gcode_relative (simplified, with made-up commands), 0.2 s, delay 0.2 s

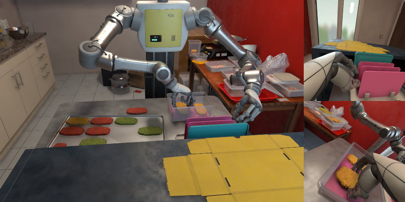R 464 72 49, -1 3 -100, -5 100 3, 56, tips 12 14 134, 26 86 136, 7 86 136, -11 45 62. L 698 257 117, 28 -67 -69, -96 -22 -18, 16, tips 16 -35 135, 26 -67 135, 7 -67 135, -11 -43 71. Base. Camera 1420 -132 614, -87 4 -48, 5 100 -1

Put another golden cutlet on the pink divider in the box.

T1 G91 G1 X-0.5 Y0.1 Z-0.4 A0.0 B0.0 C0.0 S40.9
T2 G91 G1 X0.0 Y0.0 Z0.0 A0.0 B0.0 C0.0 S15.9
